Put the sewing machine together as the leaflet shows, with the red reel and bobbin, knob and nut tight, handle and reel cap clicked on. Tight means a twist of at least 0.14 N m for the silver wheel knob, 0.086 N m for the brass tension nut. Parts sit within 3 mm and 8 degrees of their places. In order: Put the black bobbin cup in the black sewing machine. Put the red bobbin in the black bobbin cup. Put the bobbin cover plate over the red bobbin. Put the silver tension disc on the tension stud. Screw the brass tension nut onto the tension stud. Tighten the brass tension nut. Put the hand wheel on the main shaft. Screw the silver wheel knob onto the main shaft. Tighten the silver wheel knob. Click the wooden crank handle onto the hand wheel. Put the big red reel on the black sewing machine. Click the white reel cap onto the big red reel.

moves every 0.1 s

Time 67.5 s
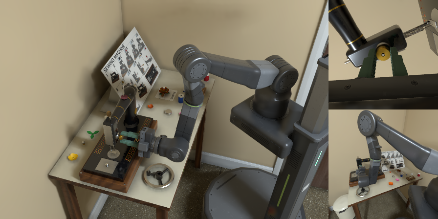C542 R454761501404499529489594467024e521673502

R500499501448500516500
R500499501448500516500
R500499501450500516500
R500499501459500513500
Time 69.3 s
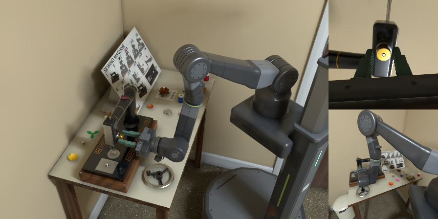C542 R454761501405500530470522407033e521673502

R502499500544500486500
R501499500551500484500
R501499501553500483500
R501499501554500483500
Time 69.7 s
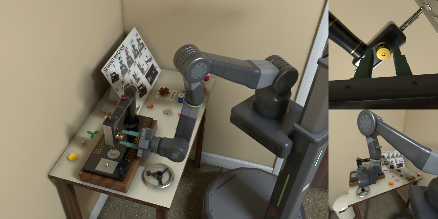C542 R455761501405500530484584448033e522673502

R501499500554500483500
R501499500554500483500
R501499500554500483500
R500499501553500483500
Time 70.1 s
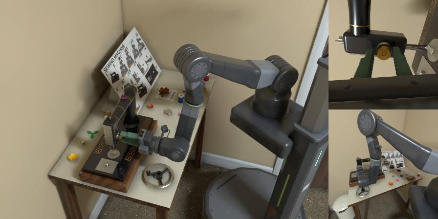C542 R455761501404500530509596528033e522672502

R500499501553500483500
R501499501554500484500
R501500500554500484500
R501500500554500483500
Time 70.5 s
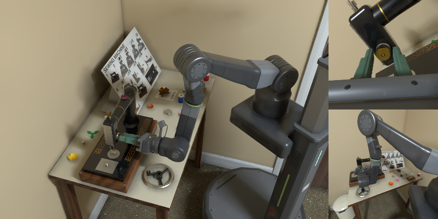C542 R455761501405500530527540587033e522673502

R501499500554500483500
R501499501554500483500
R500499501554500483500
R500499501554500483500
